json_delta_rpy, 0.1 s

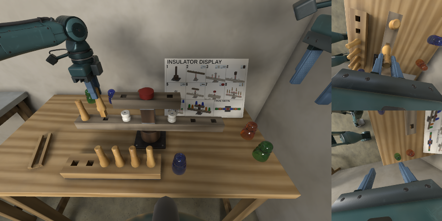R 372 -298 377, 1 0 -100, 100 -1 1, 66. L 559 255 240, -1 -2 -100, 100 -2 -1, 21. Base. Head 0 40. Camera 115 -1 532, 76 0 -64, 0 -100 0

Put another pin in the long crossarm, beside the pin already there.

{"left": {"position": {"x": 0.5, "y": 0.0, "z": -1.4}, "rotation": {"roll": 0.0, "pitch": 0.2, "yaw": -0.3}, "grip": 0.14}}
